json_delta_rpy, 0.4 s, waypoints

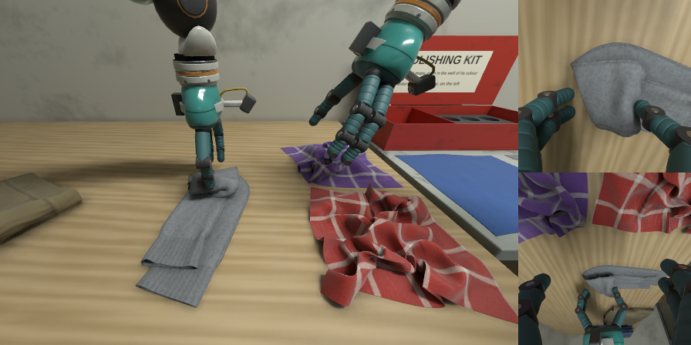R 484 -110 948, -1 48 -88, -100 0 1, 125, tips 0 -72 146, 12 71 146, -12 71 147. L 501 89 871, 4 1 -100, -100 -8 -4, 67, tips 0 43 146, 12 -42 147, -12 -42 147. Base. Head 0 33. Camera 197 0 1055, 84 0 -54, 0 -100 0

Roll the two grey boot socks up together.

{"right": {"position": {"x": 0.1, "y": -0.4, "z": -0.2}, "grip": 1.00, "thumb": {"thumb_x": 0.0, "thumb_y": -0.2, "thumb_z": -0.7}, "index": {"index_x": 0.0, "index_y": 0.5, "index_z": 0.3}, "middle": {"middle_x": 0.0, "middle_y": -0.1, "middle_z": 0.1}}, "left": {"position": {"x": 6.9, "y": 1.8, "z": -3.0}, "rotation": {"roll": -0.3, "pitch": 4.2, "yaw": 2.6}, "grip": 0.54, "thumb": {"thumb_x": 0.0, "thumb_y": 0.3, "thumb_z": 0.0}, "index": {"index_x": 0.0, "index_y": -0.4, "index_z": 0.0}, "middle": {"middle_x": 0.0, "middle_y": -0.4, "middle_z": 0.0}}, "base": {"forward": -0.3, "left": -0.1, "turn_left": 0.0}, "head": {"pan": 0.7, "tilt": 0.0}}
